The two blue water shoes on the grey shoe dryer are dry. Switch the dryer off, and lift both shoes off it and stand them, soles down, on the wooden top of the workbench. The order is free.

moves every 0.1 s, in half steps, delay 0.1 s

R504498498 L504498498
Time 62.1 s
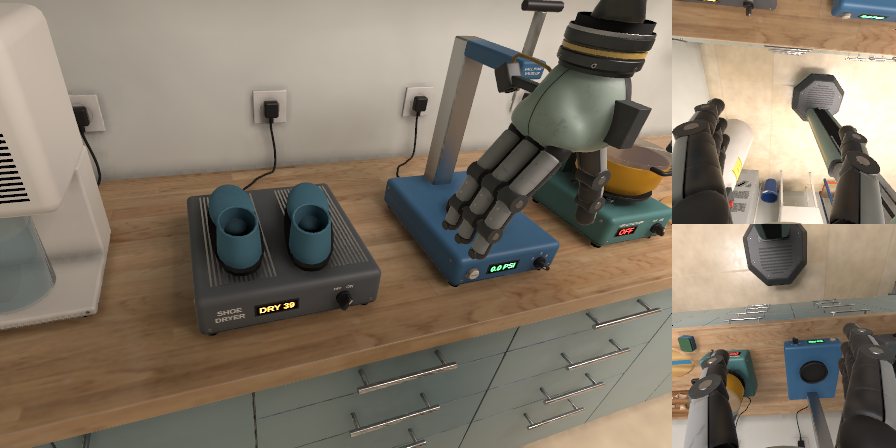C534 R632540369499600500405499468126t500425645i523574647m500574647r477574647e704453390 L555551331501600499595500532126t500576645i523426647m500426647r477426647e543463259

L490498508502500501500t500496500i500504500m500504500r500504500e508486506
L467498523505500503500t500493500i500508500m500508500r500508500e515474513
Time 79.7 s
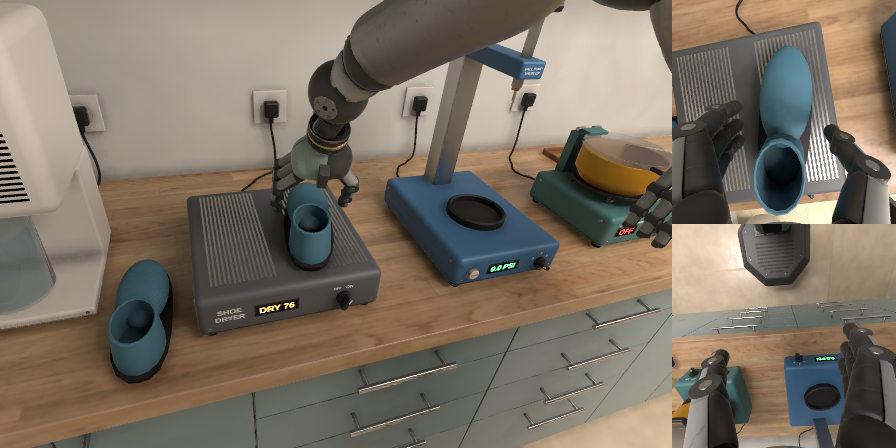C534 R632570369499600500405499468126t500425645i523574647m500574647r477574647e704483390 L498591399488591540599509510093t500557645i523445647m500445647r477445647e541489307

L502540504
L502534504
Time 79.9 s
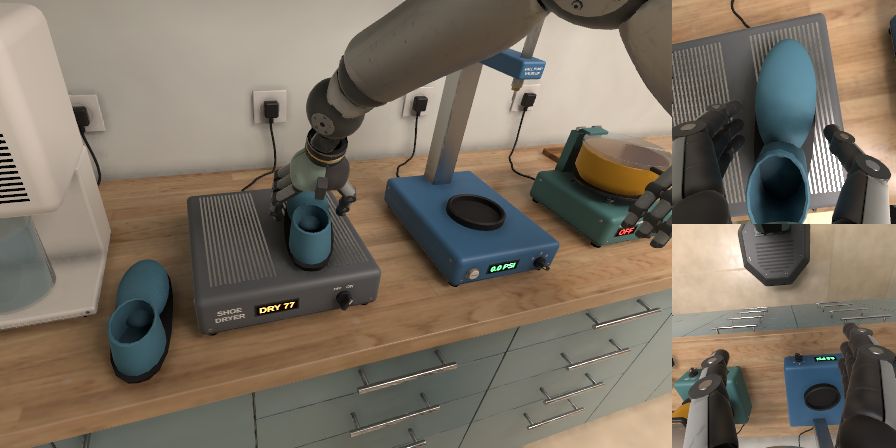C534 R632570369500600500405500468126t500425645i523574647m500574647r477574647e704483390 L498597400488591540599509510093t500557645i523445647m500445647r477445647e540492310

L503530502
L502516501
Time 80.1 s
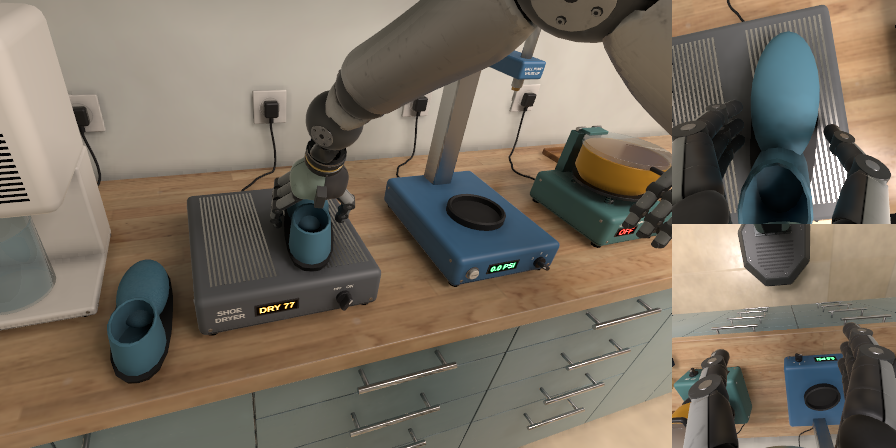C534 R633570369499600500405499468126t500425645i523574647m500574647r477574647e704483390 L498601400488591540599509510093t500557645i523445647m500445647r477445647e539494311

hold
hold
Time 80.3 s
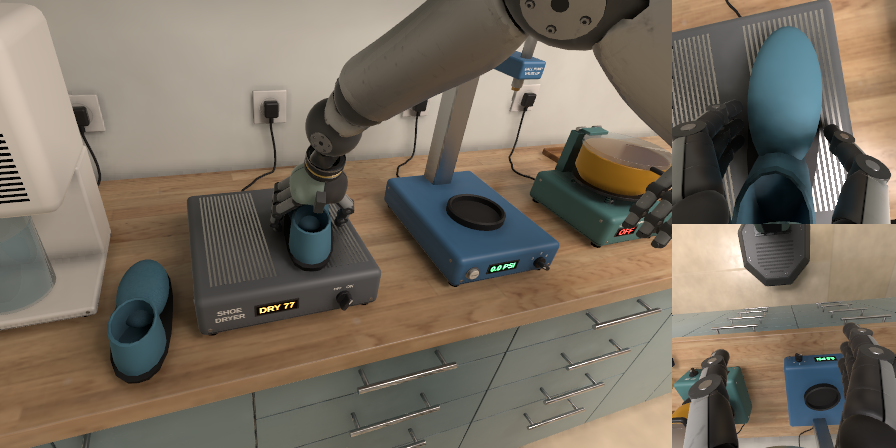C534 R632570369499600500405499468126t500425645i523574647m500574647r477574647e704483390 L498602401488591540599509510093t500557645i523445647m500445647r477445647e538495312

Lt500498500i500501500m500501500r500501500
L504498498t500495500i500504500m500504500r500505500
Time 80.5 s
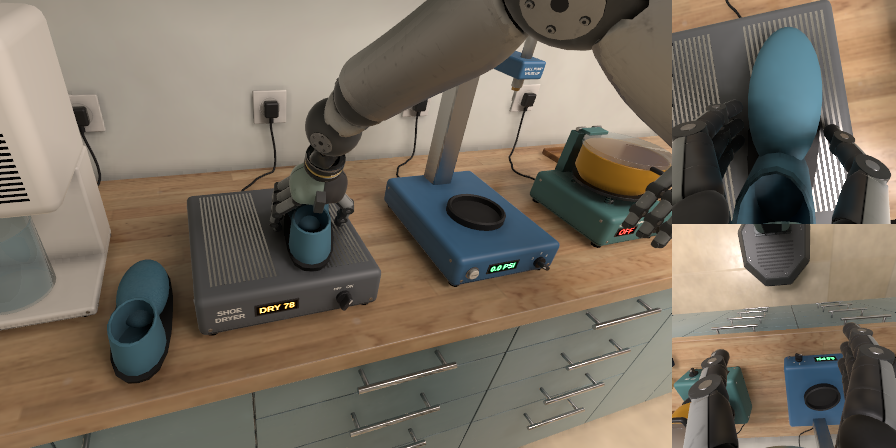C534 R632570369499600500405499468126t500425645i523574647m500574647r477574647e704483390 L498602401488591540599509510093t500557645i523445647m500445647r477445647e538495312

hold
Lt500496500i500504500m500504500r500505500
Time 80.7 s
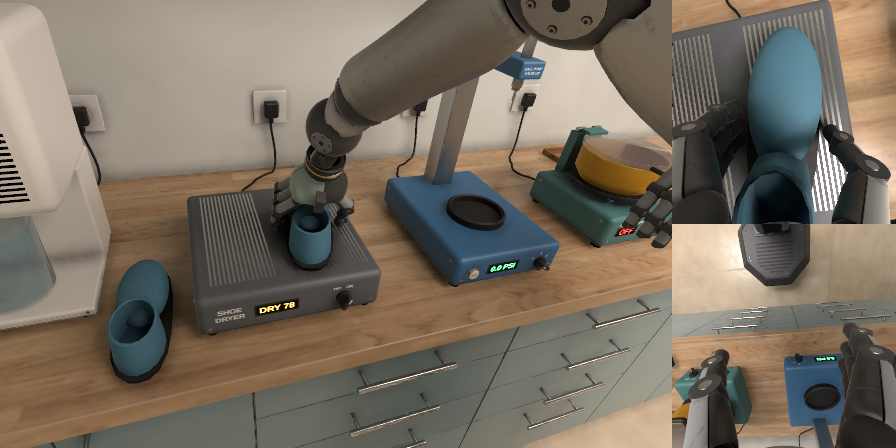C534 R633570369499600500405499468126t500425645i523574647m500574647r477574647e704483390 L498602400488591540599509510089t500554645i523447647m500447647r477447647e538495312

Li500505500m500504500r500505500
Lt500498500m500505500r500501500
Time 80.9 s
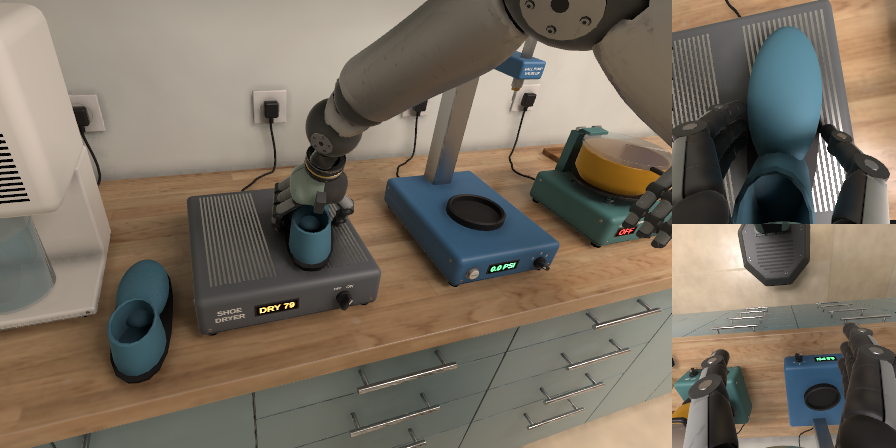C534 R632570369500600500405499468126t500425645i523574647m500574647r477574647e704483390 L498602401488591540599509510085t500552645i523449647m500449647r477449647e538495312

Lt500498500i500505500r500499500
Lt500497500i500505500m500505500r500499500
